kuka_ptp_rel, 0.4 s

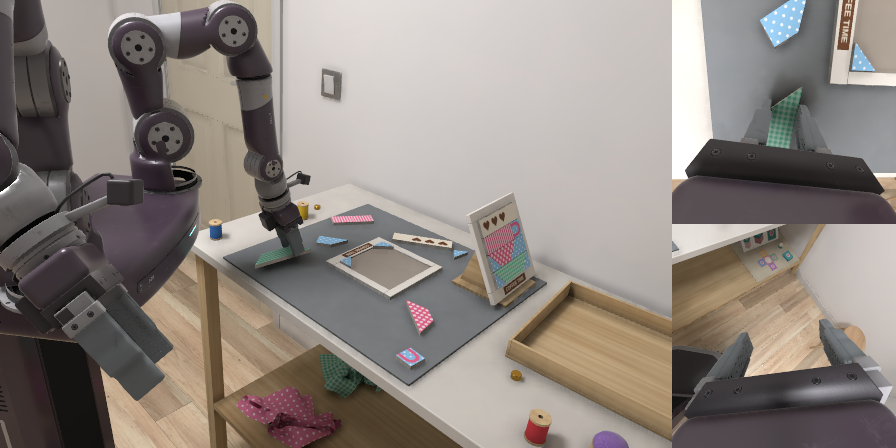R joints 66 -16 14 143 75 36 23, 285 -383 1096, 67 -12 -73, 31 -85 42, 94. L joints 27 -11 79 106 -157 14 -7, 284 326 843, 24 23 -94, 69 -73 0, 36. Torso joints 715. Base. Camera 486 -745 1432, -9 90 -44, 99 12 5

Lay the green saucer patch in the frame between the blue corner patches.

R: PTP_REL {A1 0.05, A2 0.00, A3 -0.01, A4 0.01, A5 -0.03, A6 0.04, A7 -0.01}
L: PTP_REL {A1 -3.18, A2 20.26, A3 -26.30, A4 1.52, A5 21.41, A6 -3.23, A7 -15.62}
L: GRIP(29.8)
